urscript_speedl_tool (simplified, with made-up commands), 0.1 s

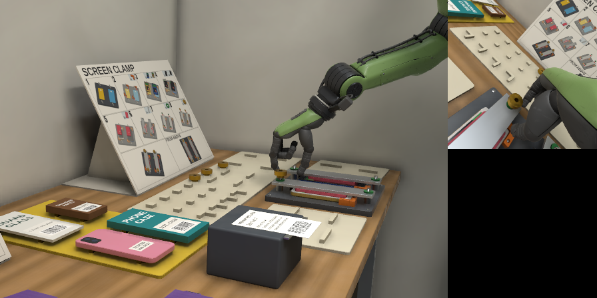R 155 288 1203, 0 100 0, -99 0 11, 20, tips 15 24 124, 14 73 126, 7 43 74, -10 40 66. Base. Camera 345, 1 20 98, 100 -4 0

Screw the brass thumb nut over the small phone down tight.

speedl(in_tool([0.016, 0.174, 0.008, 0.02, -0.01, 0.39]), a=5)
rq_move(212)
set_thumb([0.000, 0.000, 0.000])
set_index([-0.001, -0.012, -0.004])
set_middle([0.000, 0.000, 0.000])
set_ring([0.000, 0.000, 0.000])
set_base([0.000, 0.000, 0.00])
